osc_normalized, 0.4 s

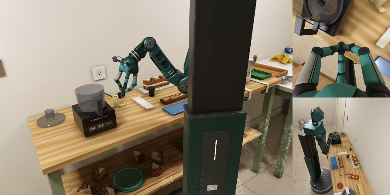R 93 377 202, 1 30 -95, 45 -85 -26, 11, tips 0 -14 151, 12 7 151, -12 7 151. Base. Camera -960 299 619, 91 -2 -41, -5 -100 -5

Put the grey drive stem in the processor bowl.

[0.024, 0.390, 0.434, 0.112, -0.018, 0.063, 0.66, 0.000, 0.000, 0.000, 0.000, 0.000, 0.000, 0.000, 0.000, 0.000, 0.000, 0.000, 0.000]
